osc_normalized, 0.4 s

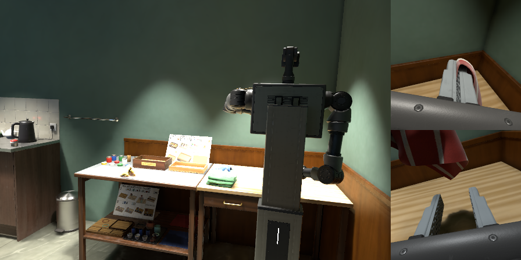R 457 -80 991, 100 -4 -7, -4 -100 0, 38. L 596 -4 1314, 93 -32 -19, -35 -92 -15, 2. Base. Camera -1503 40 1423, 95 29 -12, 29 -96 3

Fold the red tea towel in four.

[0.000, 0.000, 0.000, 0.000, 0.000, 0.000, 0.31, 0.014, -0.014, 0.007, 0.078, -0.025, -0.001, 0.94, 0.000, 0.000, 0.000]
